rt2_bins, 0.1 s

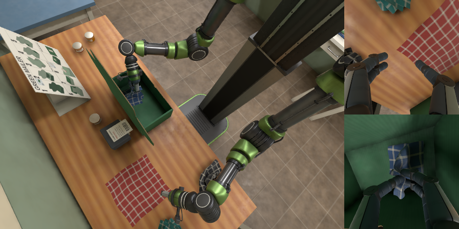R 480 -325 93, 18 13 -97, -11 -98 -15, 0, tips 0 -4 140, 12 6 145, -12 6 144. L 631 246 122, 9 0 -100, 64 -77 6, 59, tips 0 39 146, 12 -37 147, -12 -37 147. Base. Camera 646 90 934, -28 -19 -94, -79 60 12

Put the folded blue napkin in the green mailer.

0 129 132 123 128 130 128 255 128 128 128 128 128 128 128 128 128 128 128 128 128 128 128 134 128 128 128 128 128 128 128 128 128 128 128 128
